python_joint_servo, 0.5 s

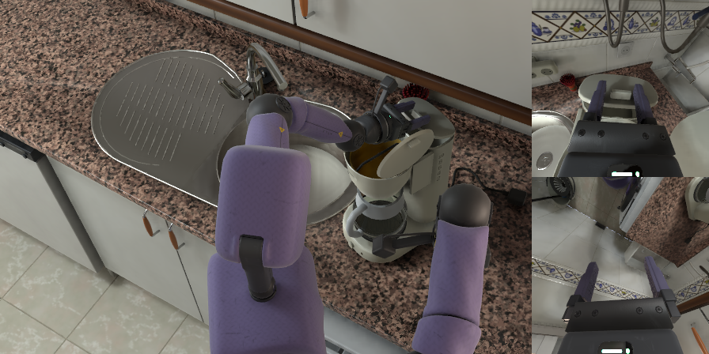R joints 137 15 -99 88 -45 97 -109, 278 4 642, 0 0 -100, 0 100 0, 68. L joints 58 89 -104 80 -53 -32 -20, 349 544 379, 85 44 -28, 46 -89 0, 40. Torso joints 724. Camera 75 -519 1625, -3 60 -80, 99 -8 -10
right.servo_j([2.392, 0.270, -1.721, 1.528, -0.790, 1.690, -1.897])
right.gripper.move(0.068)
left.servo_j([1.013, 1.548, -1.810, 1.391, -0.923, -0.550, -0.348])
left.gripper.move(0.040)
torso.move(0.724)

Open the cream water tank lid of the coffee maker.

right.servo_j([2.391, 0.270, -1.722, 1.526, -0.791, 1.691, -1.899])
left.servo_j([0.961, 1.669, -1.843, 1.607, -0.900, -0.667, -0.399])
